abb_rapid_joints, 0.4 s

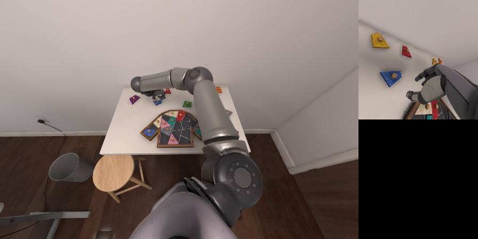R joints 103 35 53 73 -102 -87 125, 575 -285 67, -1 0 -100, 4 -100 0, 18, tips 12 18 104, 13 61 105, 5 36 62, -8 34 55. Torso joints 720. Base. Head -40 55. Camera 106 -48 601, 43 -36 -82, -64 -77 0
MoveAbsJ [103.4,35.0,53.2,73.0,-101.5,-86.6,125.3], vmax, fine, tool0;
g_MoveTo 17.8;
Set_thumb [12.3,18.0,104.4];
Set_index [13.0,60.6,105.4];
Set_middle [5.3,36.3,62.0];
Set_ring [-8.2,33.5,55.4];
Set_torso [719.6];
Set_base [0.0,0.0,0.0];
Set_head [-40.1,55.4];

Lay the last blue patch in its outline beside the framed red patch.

MoveAbsJ [94.8,25.6,55.3,51.2,-100.2,-82.6,116.7], vmax, fine, tool0;
g_MoveTo 17.9;
Set_thumb [12.5,18.5,104.4];
Set_index [13.0,60.4,105.4];
Set_middle [5.2,36.5,61.7];
Set_ring [-8.2,33.5,55.6];
Set_torso [720.6];
Set_base [-0.2,0.1,0.0];
Set_head [-39.9,55.4];
